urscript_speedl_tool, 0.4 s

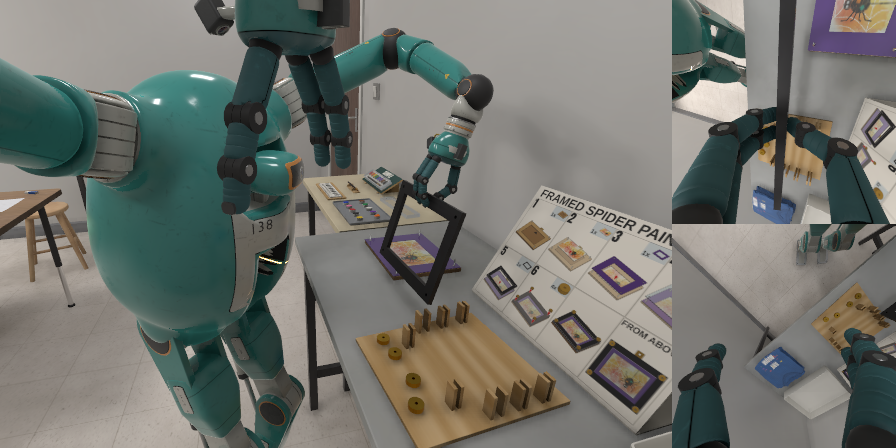R -35 69 302, 0 100 0, 42 0 91, 126, tips 0 -75 146, 12 74 147, -12 74 147. L 203 251 774, -33 94 -9, 90 34 27, 4, tips 0 9 145, 12 -12 146, -12 -12 146. Base. Camera 1264, 0 37 93, 100 1 0

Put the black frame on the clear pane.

speedl(in_tool([0.000, 0.000, 0.000, 0.00, 0.00, 0.00]), a=5) # right
rq_move(0) # right
set_thumb([0.000, 0.000, 0.000]) # right
set_index([0.000, 0.000, 0.000]) # right
set_middle([0.000, 0.000, 0.000]) # right
speedl(in_tool([0.245, 0.073, 0.002, 0.43, 0.03, 0.05]), a=5) # left
rq_move(255) # left
set_thumb([0.000, 0.000, 0.000]) # left
set_index([0.000, 0.000, 0.000]) # left
set_middle([0.000, 0.000, 0.000]) # left
set_base([0.000, 0.000, 0.000])
